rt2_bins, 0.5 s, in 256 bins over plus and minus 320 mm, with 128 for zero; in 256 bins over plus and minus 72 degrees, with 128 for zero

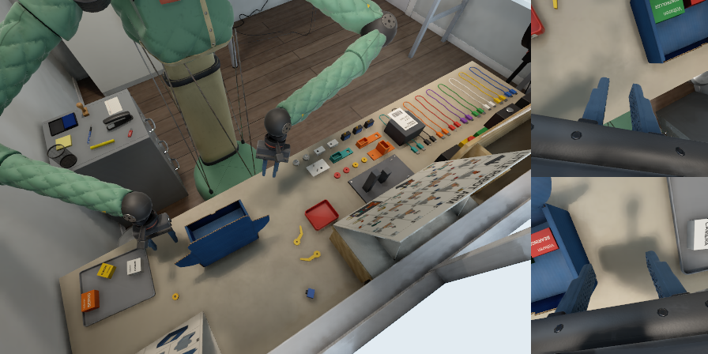R 624 -425 122, 25 -4 -97, -15 -99 0, 63. L 611 11 196, 20 -31 -93, -59 -80 14, 26. Base. Camera 1050 -218 1033, -45 22 -87, 50 86 -4

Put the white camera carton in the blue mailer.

0 121 81 118 129 128 119 109 128 128 128 128 128 128 194 128 128 128
